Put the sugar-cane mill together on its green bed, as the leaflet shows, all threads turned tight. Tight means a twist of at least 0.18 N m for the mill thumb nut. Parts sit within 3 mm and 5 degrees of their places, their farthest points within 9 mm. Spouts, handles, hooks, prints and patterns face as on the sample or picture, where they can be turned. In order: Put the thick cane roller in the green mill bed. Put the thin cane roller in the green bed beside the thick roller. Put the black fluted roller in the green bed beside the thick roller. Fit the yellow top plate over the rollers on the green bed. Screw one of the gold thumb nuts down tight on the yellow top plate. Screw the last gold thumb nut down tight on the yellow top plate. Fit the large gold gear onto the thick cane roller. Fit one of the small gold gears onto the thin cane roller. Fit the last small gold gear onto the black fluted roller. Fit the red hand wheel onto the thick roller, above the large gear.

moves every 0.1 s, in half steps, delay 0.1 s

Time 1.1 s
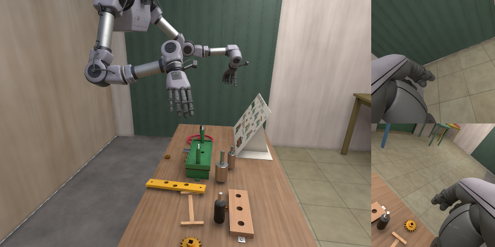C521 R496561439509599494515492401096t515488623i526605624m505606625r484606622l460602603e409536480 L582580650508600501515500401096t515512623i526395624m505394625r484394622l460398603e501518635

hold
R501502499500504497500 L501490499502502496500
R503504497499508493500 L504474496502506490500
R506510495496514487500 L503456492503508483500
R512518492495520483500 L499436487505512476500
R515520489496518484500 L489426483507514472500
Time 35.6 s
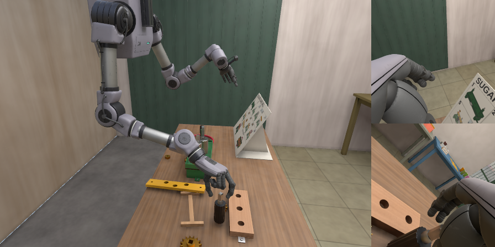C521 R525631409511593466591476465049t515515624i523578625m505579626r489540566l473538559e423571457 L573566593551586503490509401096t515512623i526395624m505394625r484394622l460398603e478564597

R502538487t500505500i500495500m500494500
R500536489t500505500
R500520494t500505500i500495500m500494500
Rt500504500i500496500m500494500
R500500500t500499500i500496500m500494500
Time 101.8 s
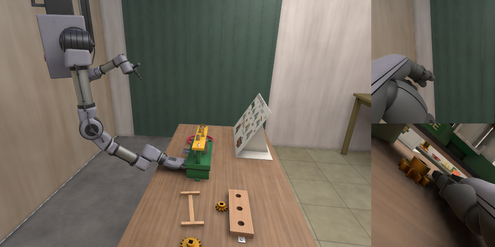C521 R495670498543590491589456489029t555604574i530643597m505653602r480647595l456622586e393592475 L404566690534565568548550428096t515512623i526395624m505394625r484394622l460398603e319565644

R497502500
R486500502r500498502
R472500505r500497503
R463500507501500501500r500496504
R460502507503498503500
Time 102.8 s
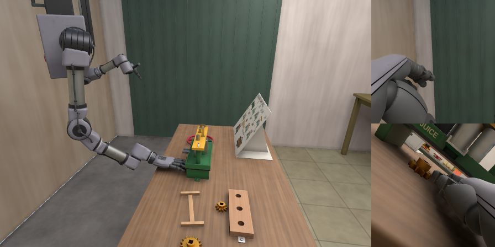C521 R481670500542590494590457489029t555604574i530643597m505653602r480644598l456622586e381592474 L404566690534565568548550428096t515512623i526395624m505394625r484394622l460398603e319565644

R463498507503500506500
R463496507501500507500
R462496506500500506500
R462496506501500504500
R462496506501500504500
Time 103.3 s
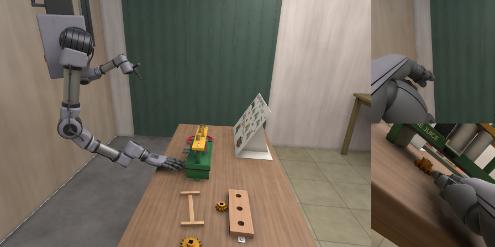C521 R470669502538592495592462488029t555604574i530643597m505653602r480644598l456622586e372590474 L404566690534565568548550428096t515512623i526395624m505394625r484394622l460398603e319565644

R462496506501500507500
R462494506501500507500
R464490506500500506500
R472484505500498506500
R487474501501498507500
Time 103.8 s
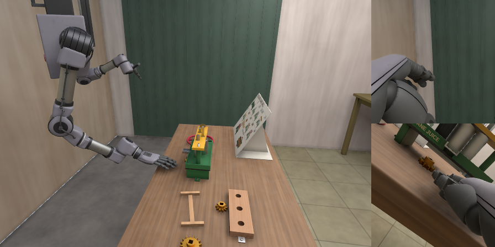C521 R460667504532595495594467488029t555604574i530643597m505653602r480645598l456622586e362588476 L404566690534565568548550428096t515512623i526395624m505394625r484394622l460398603e319565644

R499464496501496510500
R513452485500488511500
R524444472500480514500
R529438467498476516500
R529440470498474516500
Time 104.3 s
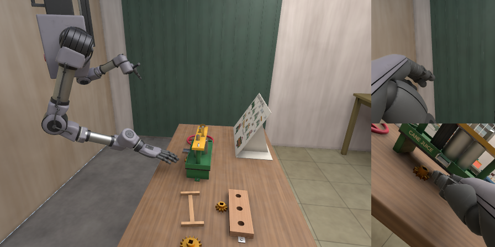C521 R462655499522598500598478498029t555604574i530643597m505653602r480645598l456622586e356586475 L404566690534565568548550428096t515512623i526395624m505394625r484394622l460398603e319565644

R523450475498476516500
R519458479498480513500
R512476489498490507500
R503492497500496503500
hold
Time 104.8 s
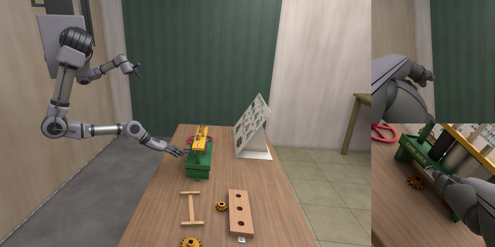C521 R467644494512599502598488515029t555604574i530643597m505653602r480645598l456622586e361586466 L404566690534565568548550428096t515512623i526395624m505394625r484394622l460398603e319565644

R500500500
hold
R498510504499506496500
R498524510498512489500
R495536515498516483500
R494544520498518480500
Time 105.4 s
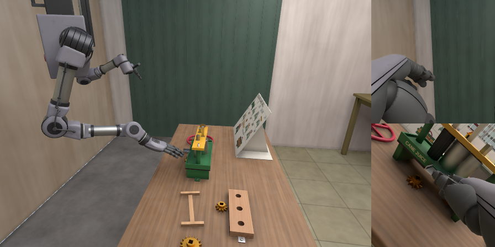C521 R467646495515599500598485511029t555604574i530643597m505653602r480645598l456622586e360586469 L404566690534565568548550428096t515512623i526395624m505394625r484394622l460398603e319565644

R494546522496518479500
R495546524496518479500
R496546523498518480500
R507546516499516479500
R522544512499512479500
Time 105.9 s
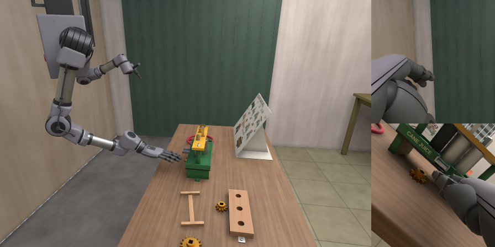C521 R466659501533594492594466495029t555604574i530643597m505653602r480645598l456622586e361587474 L404566690534565568548550428096t515512623i526395624m505394625r484394622l460398603e319565644

R539540504499508482500
R551534499499504484500
R554526493500502489500
R551516493502500493500
R550508492500500497500
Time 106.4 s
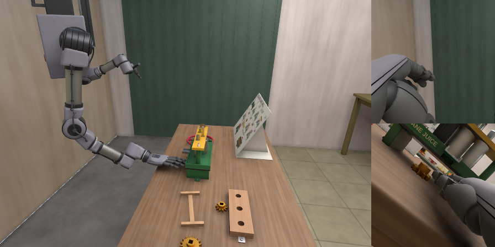C521 R477669502547587488587451489029t555604574i530643597m505653602r480645598l456622586e377591475 L404566690534565568548550428096t515512623i526395624m505394625r484394622l460398603e319565644

R547504492
R538500494
R530500494
R524500494
R523500495
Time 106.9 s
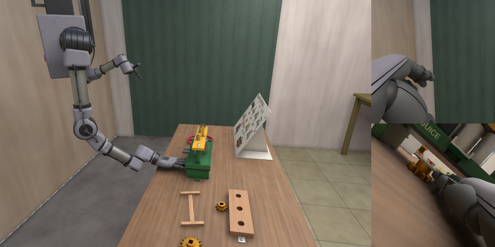C521 R488670500549587488586450489029t555604574i530643597m505653602r480645597l456622586e388592476 L404566690534565568548550428096t515512623i526395624m505394625r484394622l460398603e319565644

R523500495
R523498495
R523500495
R523500495
R520500495
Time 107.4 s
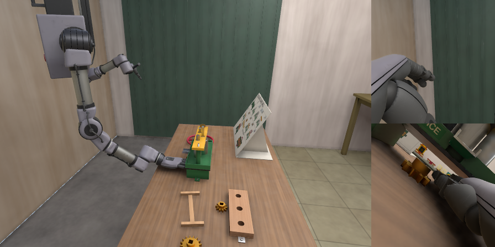C521 R494670498549587488586450489029t555604574i530643597m505653602r480646596l456622586e393592476 L404566690534565568548550428096t515512623i526395624m505394625r484394622l460398603e319565644

R517502495503500503500
R509506497504498507500r500497503
R500506500505498511500
R494508500504498510500r500496505
hold
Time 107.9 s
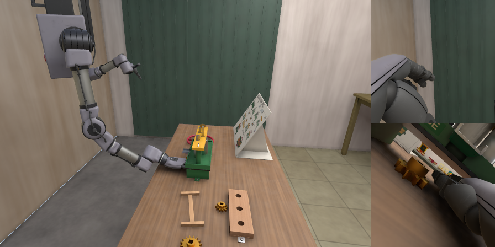C521 R498669497546588490588453489029t555604574i530643597m505653602r479650591l456622586e396592475 L404566690534565568548550428096t515512623i526395624m505394625r484394622l460398603e319565644

Rr501494509
R499506501r501492510
Rr501491512
Rr501488514
hold
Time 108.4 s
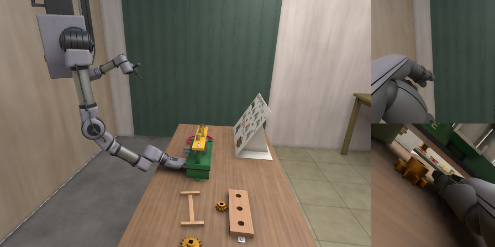C521 R498670497546588490588454489029t555604574i530643597m505653602r479650590l456622586e396592475 L404566690534565568548550428096t515512623i526395624m505394625r484394622l460398603e319565644

Rr502487515
R499510501
R503510500
R507510499r502486515
R507512499r502485516
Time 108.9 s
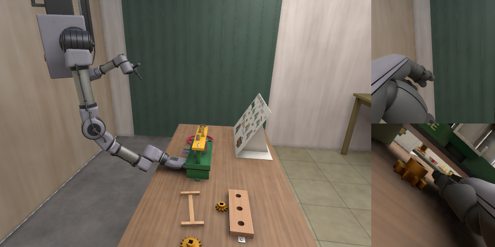C521 R498669497546588490587453489029t555604574i530643597m505653602r479649592l456622586e396592475 L404566690534565568548550428096t515512623i526395624m505394625r484394622l460398603e319565644

R506512500504500504500
R504514502r502484516
R500514503503498506500r502484516
Rr502483517
R496512501r502482517
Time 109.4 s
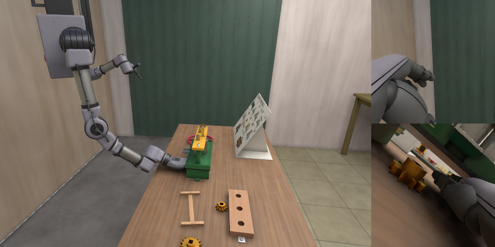C521 R501669497548587490587451489029t555604574i530643597m505653602r480648593l456622586e399592475 L404566690534565568548550428096t515512623i526395624m505394625r484394622l460398603e319565644

Rr502482518
Rr502481518
R497512503503498506500r502481518
R499510501501498504500r502480519
R499510501501500504500r502479519
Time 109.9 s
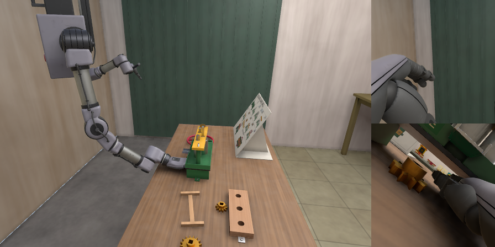C521 R502669496549586490586450489029t555604574i530643597m505653602r480647595l456622586e399592475 L404566690534565568548550428096t515512623i526395624m505394625r484394622l460398603e319565644

R499508501503500503500
R498508504503498503500
R499508501503498503500
R499506501503498503500r502481516
R499506501501500501500
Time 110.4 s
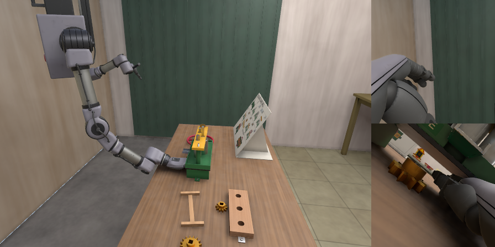C521 R502669496553584490584446490029t555604574i530643597m505653602r480644598l456622586e400592475 L404566690534565568548550428096t515512623i526395624m505394625r484394622l460398603e319565644

R497506503
hold
Rr502483514
Rr502484514
Rr500502498
hold
Rr500502498
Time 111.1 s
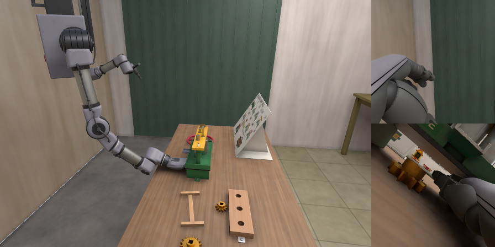C521 R502669496554584489583445489029t555604574i530643597m505653602r480644599l456622586e400592475 L404566690534565568548550428096t515512623i526395624m505394625r484394622l460398603e319565644

hold
hold
Rr500499501
hold
Rr500498502
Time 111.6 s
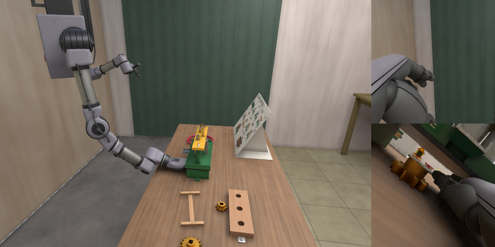C521 R502669497552585490584447489029t555604574i530643597m505653602r480647595l456622586e400592475 L404566690534565568548550428096t515512623i526395624m505394625r484394622l460398603e319565644

Rr500497504
R500500500r501496505
R497498500500500497500r501495505
R493498501500500494500r500496504
R489498502r500497504
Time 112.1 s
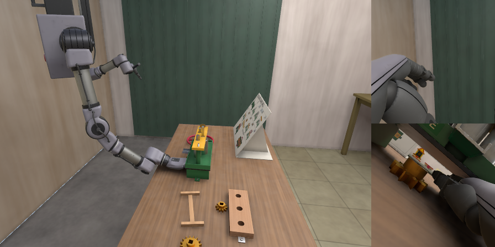C521 R502669497553584490583446489029t555604574i530643597m505653602r480645597l456622586e400592475 L404566690534565568548550428096t515512623i526395624m505394625r484394622l460398603e319565644

R484498504r500497504
R477496505r500497503
R470496506r500498502
R462494506499500501500m500501499
R453494508r500501499
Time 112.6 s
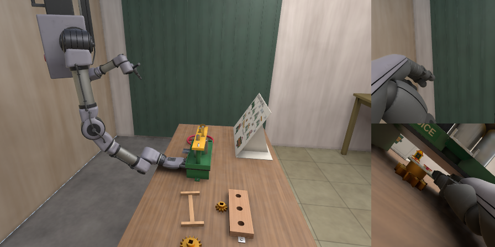C521 R496668498554584490583445489028t555604574i530643597m505652603r480642600l456622586e395592474 L404566690534565568548550428096t515512623i526395624m505394625r484394622l460398603e319565644

R449492510499500501500m500502498r500502498
R445492508500502503500m500503497r500502498
R437492509500502506500
R430490508500502506500r500501499
R429474503497502506500
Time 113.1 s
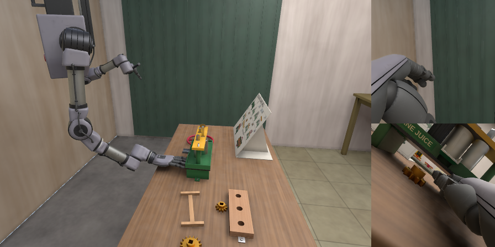C521 R482667500551585489585448489030t555604574i530643597m505655601r480644598l456622586e380592474 L404566690534565568548550428096t515512623i526395624m505394625r484394622l460398603e319565644

R436456497494502503500m500499501
R456452492496502501500
R472458491496502501500
R486474494
hold
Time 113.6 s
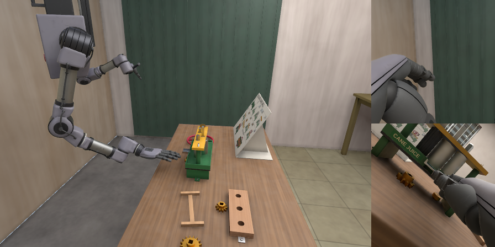C521 R467656499548587485586450489029t555604574i530643597m505654602r480645597l456622586e362588473 L404566690534565568548550428096t515512623i526395624m505394625r484394622l460398603e319565644

hold
hold
hold
R507524504503498500500
R517546509504498499500
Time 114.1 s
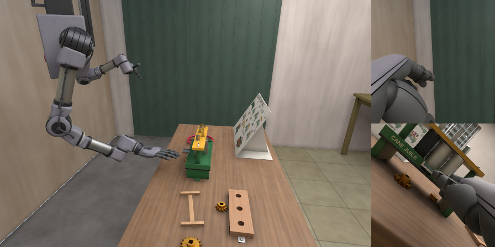C521 R467656499548586485586450489029t555604574i530643597m505654602r480645597l456622586e361587473 L404566690534565568548550428096t515512623i526395624m505394625r484394622l460398603e319565644

R529552511504498499500
R538552508504498499500
R547540503
R553524495
R551510493
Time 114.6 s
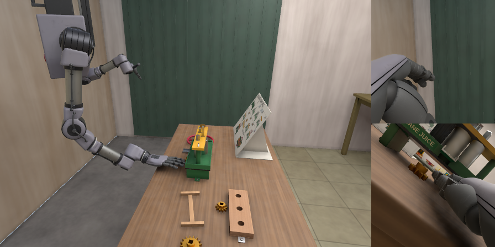C521 R477669501549586488586449489029t555604574i530643597m505654602r480645597l456622586e375591475 L404566690534565568548550428096t515512623i526395624m505394625r484394622l460398603e319565644

R546504493
R544500494
R544500494
R544500494
R543500493501500499500
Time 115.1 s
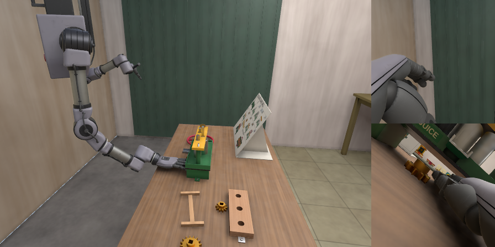C521 R489670499549586489586450489029t555604574i530643597m505654602r480645597l456622586e387592475 L404566690534565568548550428096t515512623i526395624m505394625r484394622l460398603e319565644

R543500493
R543500493
R536500494500498503500
R520502498503498506500
R500504500504498507500
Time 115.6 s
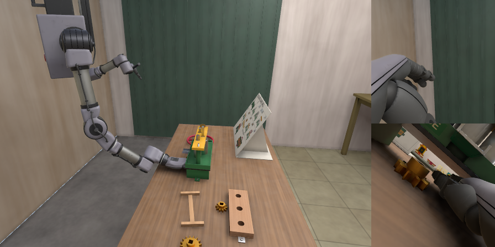C521 R500670497548587490586451489029t555604574i530643597m505654602r480645597l456622586e398592475 L404566690534565568548550428096t515512623i526395624m505394625r484394622l460398603e319565644

R489502502504498507500
R480502502503500506500
R474502502501500504500
R472502505r500498502
R470500506501500501500
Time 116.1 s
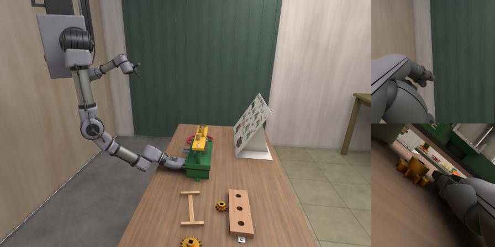C521 R496670498544589492589455489029t555604574i530643597m505654602r480647595l456622586e395592474 L404566690534565568548550428096t515512623i526395624m505394625r484394622l460398603e319565644

R466500505r500497503
R462500506501500501500
R459498506503500503500r500497504
R459498506r500496504
R460500507503500503500
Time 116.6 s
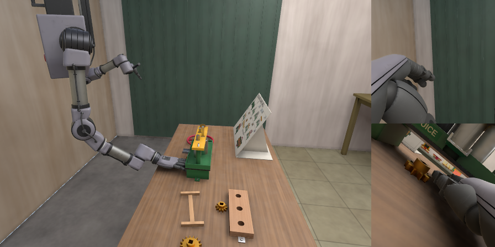C521 R486669499543590494590457488029t555604574i530643597m505654602r480646596l456622586e385592474 L404566690534565568548550428096t515512623i526395624m505394625r484394622l460398603e319565644

R460500507r500496504
R459500506501500504500
R459498506501500507500
R459498506501500507500r501496505
R459498506500500506500
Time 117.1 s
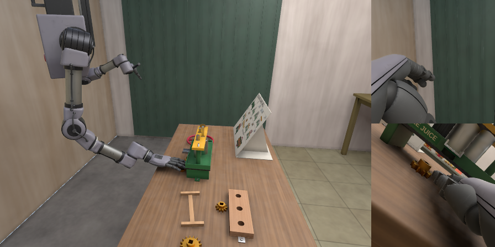C521 R476669501539592495591460488029t555604574i530643597m505654602r480645596l456622586e376591474 L404566690534565568548550428096t515512623i526395624m505394625r484394622l460398603e319565644

R459498506501500504500
R460498507503500506500r501495505
R462500506501500507500
R466500505
R477502502501500504500r501495506
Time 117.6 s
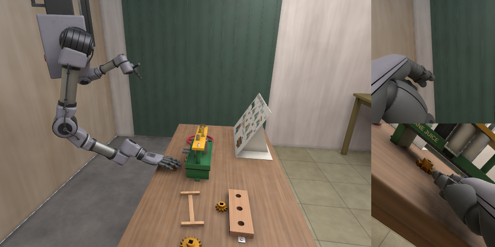C521 R465668503535593495593464488029t555604574i530643597m505654602r480645597l456622586e366589475 L404566690534565568548550428096t515512623i526395624m505394625r484394622l460398603e319565644

R490502501r501496505
Rr501495506
hold
R497502500
R499492501501500504500
R500482500501500507500
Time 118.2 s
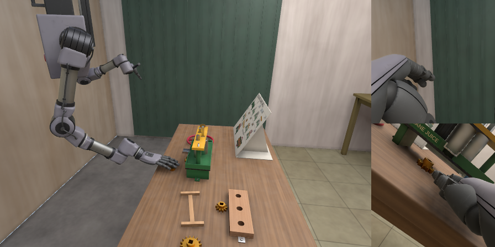C521 R463667503534594496593465488029t555604574i530643597m505654602r480645598l456622586e364588475 L404566690534565568548550428096t515512623i526395624m505394625r484394622l460398603e319565644

R501476499501498507500r500497503
R504470493501494507500
R509460483500486511500r500503497
R512450475498478516500r500504496
R515442472498474516500r500503496
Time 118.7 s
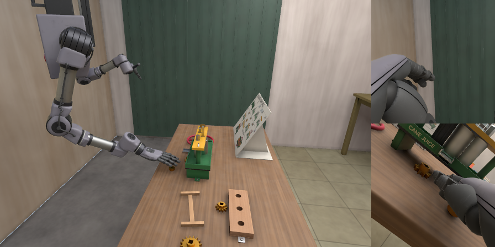C521 R464661502528596498595472491029t555604574i530643597m505654602r480640602l456622586e360587475 L404566690534565568548550428096t515512623i526395624m505394625r484394622l460398603e319565644

R512442472498474516500r500502498
R509448478498474516500
R508462485498478513500
R505476490498488507500
R502490496500496503500
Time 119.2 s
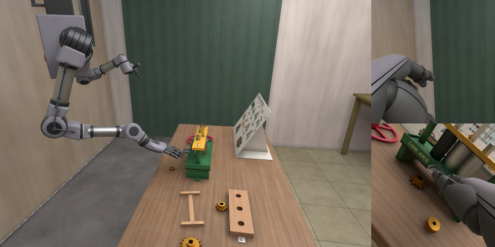C521 R467646495513599502598486516029t555604574i530643597m505654602r480645597l456622586e361586466 L404566690534565568548550428096t515512623i526395624m505394625r484394622l460398603e319565644

hold
hold
hold
Rt504497502i500498503m500499501
Rt519479513i499489512m500492508r501489510l500498502
Rt521450531i497477521m500477517r505449523l505479515
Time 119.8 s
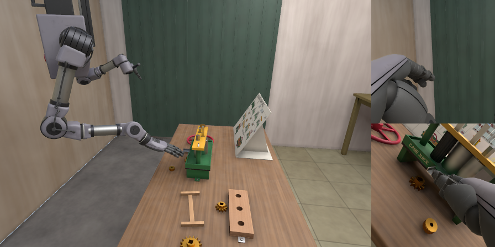C521 R467644494512599502598488518029t556604574i530643597m505654602r480645598l456622586e361586464 L404566690534565568548550428096t515512623i526395624m505394625r484394622l460398603e319565644

Rt497424544i496469522m500463520r508409501l514437512
Rt453412537i497478514m500464514r507415460l516422479
Rt445435519i498485507m500477506r503453448l510446460
Rt458463502l503481468
Rt482484497i500498501r500499490
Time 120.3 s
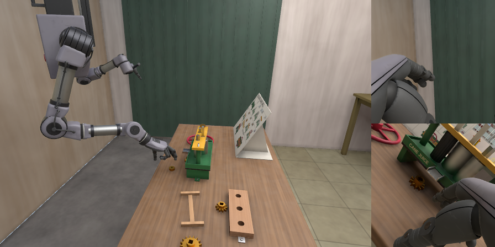C521 R467644494512599502598488518090t535504626i526608624m505609625r489541577l473540574e361586464 L404566690534565568548550428096t515512623i526395624m505394625r484394622l460398603e319565644

Rt492497499i500499500r500500497l500500494
R508496500500500503500t496505500i500496500m500496499r500500498
R523490498498504507500t498509501i499493501m500493500
R540484493497506508500t499510500i499491500m500491500
R554480490498510513500t500510500i499490500m500490500
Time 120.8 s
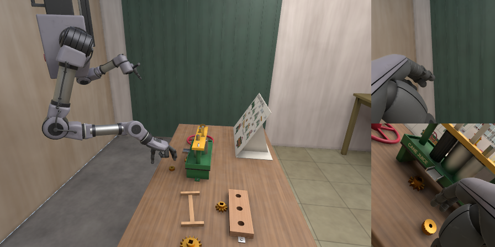C521 R469644494510599502598490517090t515496625i525599625m505602625r489540566l473538560e364586464 L404566690534565568548550428096t515512623i526395624m505394625r484394622l460398603e319565644

R550484492497510514500t500510500i499490500m500489500
R535494497497508511500t500511500i499490500m500489500
R516502499498504507500t500511500i499490500m500489500
Rt500511500i499490500m500490500
Rt500508500i500495500m500490500
